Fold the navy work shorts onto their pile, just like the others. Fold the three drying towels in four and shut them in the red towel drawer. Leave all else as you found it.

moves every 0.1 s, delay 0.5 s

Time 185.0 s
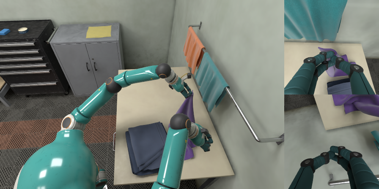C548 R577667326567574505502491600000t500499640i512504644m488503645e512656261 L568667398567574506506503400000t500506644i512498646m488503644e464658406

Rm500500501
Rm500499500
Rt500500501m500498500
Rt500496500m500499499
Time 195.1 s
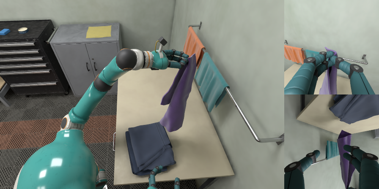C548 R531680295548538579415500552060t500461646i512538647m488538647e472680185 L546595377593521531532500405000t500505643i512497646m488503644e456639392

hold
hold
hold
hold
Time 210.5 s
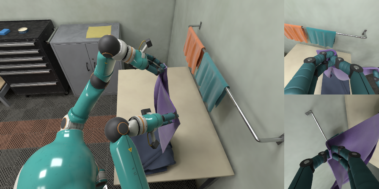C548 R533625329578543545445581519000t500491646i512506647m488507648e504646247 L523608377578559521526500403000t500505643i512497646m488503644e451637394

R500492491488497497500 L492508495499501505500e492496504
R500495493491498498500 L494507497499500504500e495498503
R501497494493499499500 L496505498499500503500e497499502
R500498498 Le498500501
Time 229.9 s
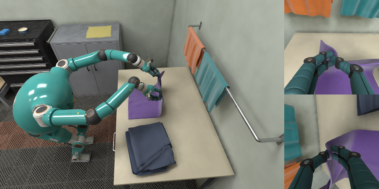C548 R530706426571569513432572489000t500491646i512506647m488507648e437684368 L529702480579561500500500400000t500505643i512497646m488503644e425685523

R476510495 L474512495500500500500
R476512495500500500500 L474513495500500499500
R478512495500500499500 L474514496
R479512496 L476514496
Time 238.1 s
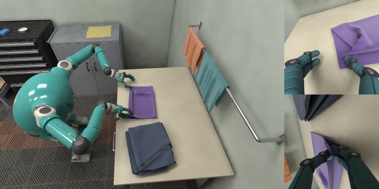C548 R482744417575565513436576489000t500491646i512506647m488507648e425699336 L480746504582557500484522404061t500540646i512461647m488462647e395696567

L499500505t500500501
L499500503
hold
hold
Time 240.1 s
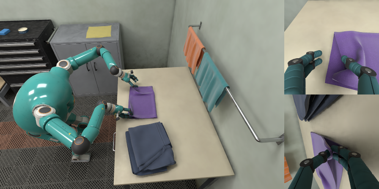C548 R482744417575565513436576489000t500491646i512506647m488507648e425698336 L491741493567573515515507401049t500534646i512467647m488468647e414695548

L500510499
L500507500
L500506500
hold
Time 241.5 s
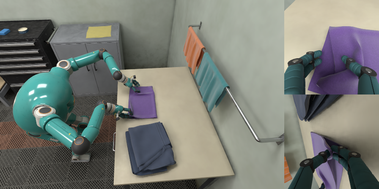C548 R482744417575564513436576489000t500491646i512506647m488507648e425698336 L494748489565574516519505402049t500534646i512467647m488467646e418698543

L499502503501502501500t500494500i500506500m500505500
L499503503500502500500t500495500m500505500
L499503503501503500500t500495498i500504499m500504499
L499502504501503500500t500487495i500510497m500511497
L499502504501503501500t500483493i500513495m500513496
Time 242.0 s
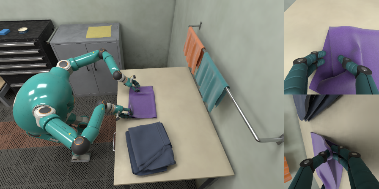C548 R482744417575564513436576489000t500491646i512506647m488507648e425698336 L493748490565574516516507402025t500522646i512480647m488479647e417698544

L499502503501504501500t500489496i500509497m500509497
L499502502502504500500t500497499i500503499m500504499
L499501503502503500500t500500501i500500501m500501500
Lt500502501i500498501m500499501
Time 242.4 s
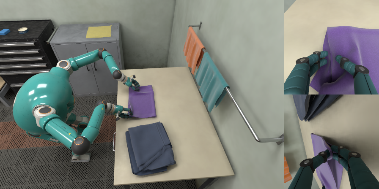C548 R482744417575565513436576489000t500491646i512506647m488507648e425698336 L493748491566574514513508401008t500512643i512488645m488486645e416698546

Lt500503502i500498501
Li500498501m500498501
Lt500503502i500498501
Li500498501m500498501
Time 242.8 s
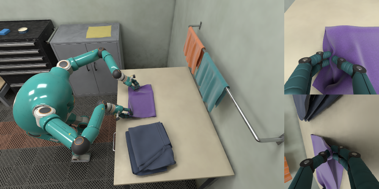C548 R482744417575564513436576489000t500491646i512506647m488507648e425698336 L493749492566574513508510401001t500509642i512491644m488489644e415697548

hold
Lt500502501
hold
Rt500524486i500481490m500480489 L501502501500501500500t500502501m500497502
R501499500t500515491i500489494m500488493 L500502504499505499500t500507501i500494501m500493502
R502499500t500497497i500506498m500505497 L500501506498507499500t500516501i500485501m500485502
R502498501t500484500i500518500m500516499 L500502507497504499500t500520501i500480501m500480501
R502499501t500482501i500520501m500518500 L500502505498500500500t500518500i500484500m500481500
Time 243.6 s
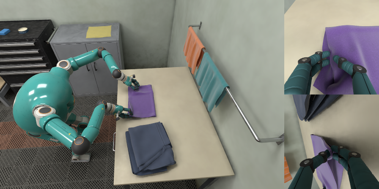C548 R482744417575564513436576489000t500491646i512506647m488507648e425698336 L492749492566574513507511401007t500513645i512488646m488488645e414697548

R502499500i500515501 L500502504498497501500t500513500m500485500
R502499500t500494500i500506500m500506500 L500501503499496501500t500510499m500487500
R502499500t500499500m500504501 L499501503499497500500m500490500
R502499501 L499501502499498500500m500496500
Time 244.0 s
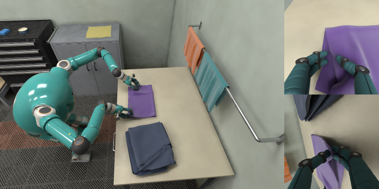C548 R483744417575565513436576489008t500487644i512511646m488512646e425698336 L492748494568573506501508400032t500526646i512475647m488477646e411697552

R502498501m500503500 L500501503499498500500m500503500
R502498500 L500500503499497500500t500500501m500505501
R499498500m500502500 L499500503t500499501
R496499500m500500501 L499501503500498500500t500498501m500504500
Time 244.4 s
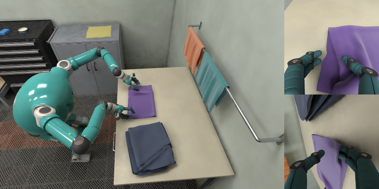C548 R484743417575565513436576489034t500473645i512525647m488524647e425698336 L492749496567574508506506400058t500539645i512466647m488461646e411698552

R492499499m500499500 L500501504t500497501
R489500499 L500501503499499501500t500497500m500502500
R487500499 L500501502t500497500
R487499499 L500501502500499500500t500497500
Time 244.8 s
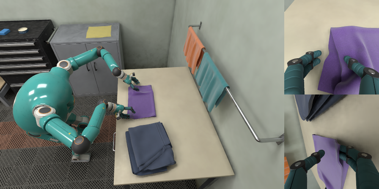C548 R484743417575565513436576489035t500474646i512525647m488526646e425698337 L492749496567574509508505400057t500540645i512466647m488464647e411698552

R487498498 L500498501t500497500
R486497499 L500493500
R487493499 L500486500t500498500m500498500
R489489499 L500482500t500499500
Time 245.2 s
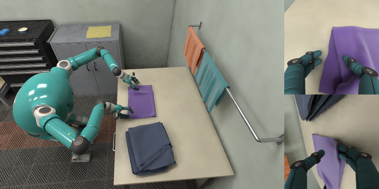C548 R479742417575564513436576489035t500474646i512525647m488525647e425697336 L492749498566574510510504401053t500537646i512466647m488467646e410698553

R490485499 L500479500t500500499e498488501
R493482499 L500478500t500501500e498488501
R495481500 L500480500t500501500e498489501
R497484500499500500500 L500485500
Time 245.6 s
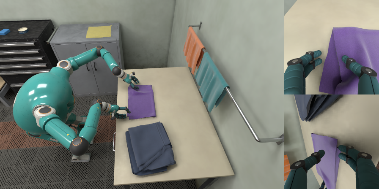C548 R474741416575564513436577489035t500474646i512525647m488525647e424696334 L492746498566574510511504401050t500535646i512466647m488467647e410696553

R499490500 L500491500
hold
hold
hold
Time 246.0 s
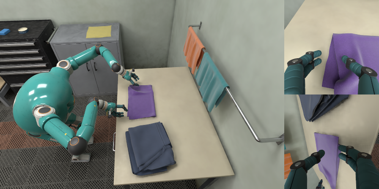C548 R470732416575564513436577489035t500474646i512525647m488525647e423692334 L492736498567574510511504401051t500535646i512466647m488466647e410692553

R500498503502503501500t500492500i500508500m500508500 L503499500499501501500t500495500i500505500m500505500
R500496507505507502500t500491500i500509500m500509500 L505497500499501502500
R500495511507511503500m500507500 L508496500499501503500t500495500i500505500m500505500
R501495514508513503500 L510496501498501504500t500495499i500504499m500504499
R501494517509514504500 L510496501497501504500t500499500i500501500m500501500
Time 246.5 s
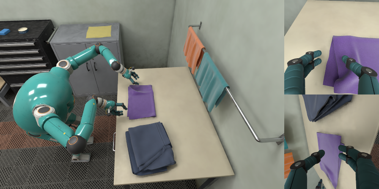C548 R470731416575564513437576489035t500474646i512525647m488525647e423691334 L492735498566574510511504401051t500535646i512466647m488466647e410691553

R501494519509515504500 L510496501497501504500m500501500
R501496520509515504500e515499529 L510496501498501504500t500501500
R502497521509514504500e513499529 L510497501498501504500
R502497522509514504500 L510498501498501505500
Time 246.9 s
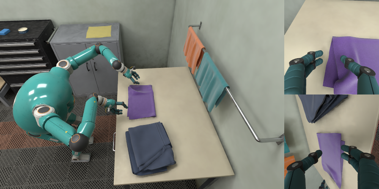C548 R470729419574566509433575503051t500466646i512533647m488533647e427691341 L494734498564576508509503400042t500530646i512471647m488471647e411690551

R502497524509514503500 L510497501498501504500
R502499525509514504500 L510499501498501504500
R502499526509514504500e507494532 L510498502498501504500
R502499527509514504500e505489532 L509499502498501504500
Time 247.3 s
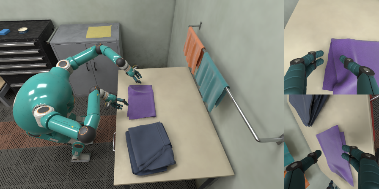C548 R471727427572570503432569527052t500465645i512534647m488534647e434691353 L498732498559581505508500400040t500529645i512471647m488472646e413690549

R502498528509514504500e504491531 L509499501498501504500
R502500528509514504500e503494532 L509500501498500505500
R503499529509514503500e502492532 L510498501498501504500
R503500530509514504500e501494533 L509500501498501504500
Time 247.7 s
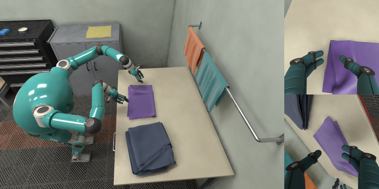C548 R471727438567574498437559550052t500465645i512534647m488534647e438691367 L503732499554584501507497400040t500529645i512471647m488472646e415690546

R502501532509514504500 L508501501498501504500
R503502534510514504500 L509502502498501504500
R503503537510514503500 L509502501498501504500
R504505539509514503500 L509502501498500504500
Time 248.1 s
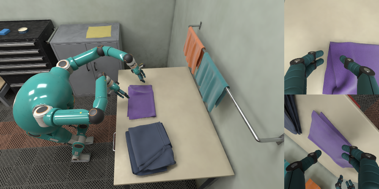C548 R472726450562578494446548570052t500465645i512534647m488534647e439687381 L507731499548588498506495400040t500529645i512471647m488472646e418690542

R503506541509514504500 L508503501498501504500
R504507543509514504500 L508504502498501504500
R504507544509513503500 L508504502498501504500
R504508542509512502500 L507503501498501503500
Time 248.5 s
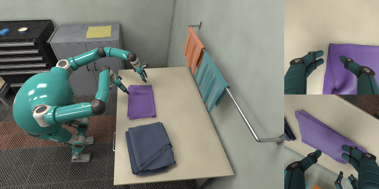C548 R473727464556583493461534585052t500465645i512534647m488534647e438689396 L510732500542591495505492400040t500529645i512471647m488472646e421690537

R504507538508511502500 L506503500498501503500
R503506530506509502500 L505503501499500503500
R502504522505506501500 L503503500499500502500
R502501512503503500500
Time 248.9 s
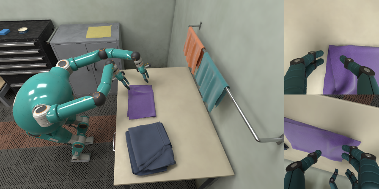C548 R475730482549587492479521595052t500465645i512534647m488534647e433691416 L514733500536593492504489401040t500529645i512471647m488472646e424691530

hold
hold
hold
hold
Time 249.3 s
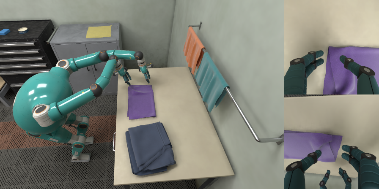C548 R476733496544589494493510599052t500465645i512534647m488534647e423692432 L516734501532594489504487401040t500529645i512471647m488472646e426691525

hold
L501500501
hold
hold
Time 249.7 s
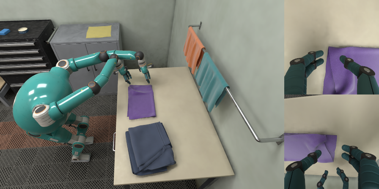C548 R476733498544589495495509599052t500465645i512534647m488534647e423692433 L516735501532594488504487401040t500529645i512471647m488472646e426691525

hold
R499500500 L500500500
R498500500 L499500501 B501501499
R497500501500499500500 L497500502 B502501498
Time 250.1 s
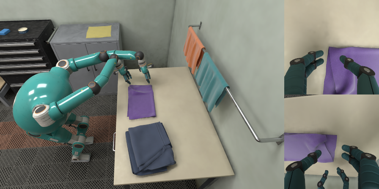C548 R476733498544589495495509599052t500465645i512534647m488534647e423692433 L516735501532594489504487401040t500529645i512471647m488472646e426691524

R496501502 L495500504500499500500 B504502496
R494501503 L494501505 B504502495
R493500503500499500500 L493501505500499500500 B505503494
R490500504500498500500 L491500506500498500500 B506503493
R490500504500498500500 L490499506500498500500 B507504492
R489501504500498501500 L489500507500498501500 B508504490
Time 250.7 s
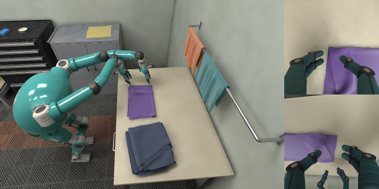C548 R476733498545589495494509599052t500465645i512534647m488534647e424692432 L516734501532594489504487401040t500529645i512471647m488472646e426691527

R487500505500498501500 L487500508500498501500 B509505489
R486500505500498500500e501498499 L485500509500498500500 B510505488
R485500506500498500500e500497499 L484500510500498500500e490498521 B511506488
R484500506500497500500 L484500510500497500500 B511506487
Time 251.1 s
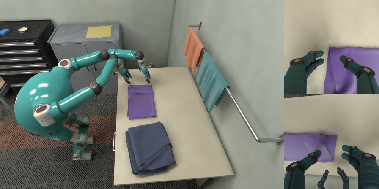C548 R476733498545589495494509599052t500465645i512534647m488534647e426692431 L516735501532594489504487401040t500529645i512471647m488472646e428692533

R483499507500497500500 L483498510499497500500 B512507486
R482502506500497500500 L481502511500497501500 B512507485
R481500507500497501500 L482500512500497501500 B513507485
R481500507500497501500 L481500512500497500500 B514507484
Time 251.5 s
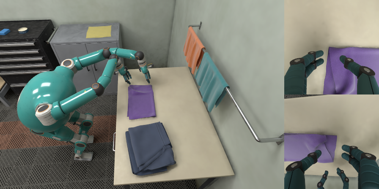C548 R476733498545589495495508599052t500465645i512534647m488534647e430692430 L516735501532594489504487401040t500529645i512471647m488472646e431692540

R480500508500497500500 L479499513500497500500 B514507483
R479500508499497500500 L479501513500497500500 B514508483
R478500508499496500500 L478501513500496501500 B515508483
R478500509500496500500 L478500514500496501500 B515508482
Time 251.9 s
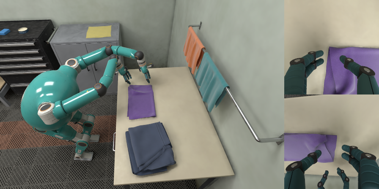C548 R476733498545589495494508599052t500465645i512534647m488534647e435692429 L516735501532594489504487401040t500529645i512471647m488472646e436691548

R479501508500497501500 L479500514500497500500 B515508482
R479500508500497501500 L478500513500497500500 B515508482
R478500509500496500500 L477500514500496500500 B515508482
R478500508500496500500e498497504 L478500513500496501500 B515509482
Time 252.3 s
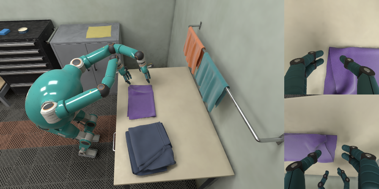C548 R476733498545589495495509599052t500465645i512534647m488534647e440693428 L516735501532594489504487401040t500529645i512471647m488472646e441690555

R478500507500497500500 L479500513500497501500 B515509482
R479500508500497500500 L479500513500497501500 B515508483
R479500508500496500500 L479500513500497500500 B515507483
R480500507500496500500 L479500512500497500500 B514507483
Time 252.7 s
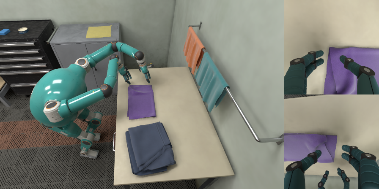C548 R476733498544589495494509599052t500465645i512534647m488534647e444693428 L516735501532594489504487401040t500529645i512471647m488472646e446689562

R480500507500497501500 L479500512500497500500 B514508483
R480500508500497501500 L480500512500497501500 B513508484
R482500508500497500500 L482500512500497501500 B513507485
R483500506500497500500 L483500511500497500500 B512506486
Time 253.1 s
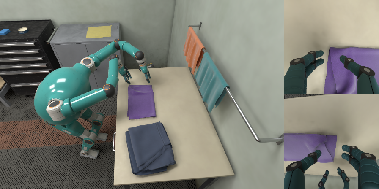C548 R476733499545589495494508599052t500465645i512534647m488534647e449693427 L516735501532594489504487401040t500529645i512471647m488472646e451687566

R484499505 L483500510500497500500 B511506487
R485500506500498500500 L485500509500497500500 B511506488
R485500506500497500500 L486500509 B510506488
R487500505 L487501508500498501500 B509505489
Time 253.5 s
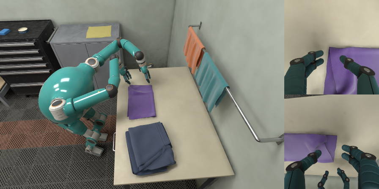C548 R476733499544590495494508599052t500465645i512534647m488534647e453693428 L516735501532594489504487401040t500529645i512471647m488472646e456685570

R489500504499498500500 L488500507500498501500 B508504490
R489500504 L489500506500498500500 B507504492
R491500503500499500500 L491500506 B506504493
R493500503500499500500 L492500505500499500500 B505503494
